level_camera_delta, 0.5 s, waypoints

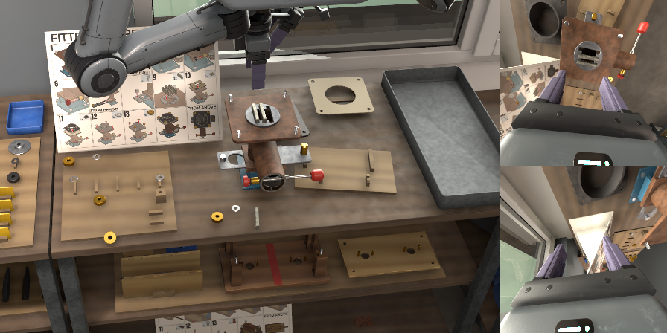R 82 1048 1564, -50 86 -8, 16 0 -99, 70. L 49 977 1317, 4 100 4, 17 3 -99, 65. Base. Camera 2075, 3 69 72, 100 -4 0

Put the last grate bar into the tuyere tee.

R500501500500500499500 L496539505519505479500 B499500500
